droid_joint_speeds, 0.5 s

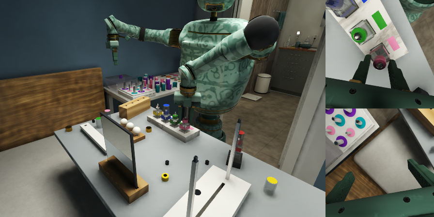R joints 106 88 -84 111 142 -129 95, 377 -465 1056, -1 0 -100, 42 91 0, 110. L joints 114 27 -127 125 103 -67 158, 365 119 889, 1 0 -100, -70 72 -1, 36. Torso joints 313. Base. Camera 946 617 1275, -61 -68 -41, -75 66 2

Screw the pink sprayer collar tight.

[0.00, 0.00, 0.00, 0.00, 0.00, 0.00, 0.00, 0.00, -0.02, 0.01, 0.02, -0.01, 0.01, -0.03, -0.27, 1.00, 0.000, 0.000, 0.000, 0.000]
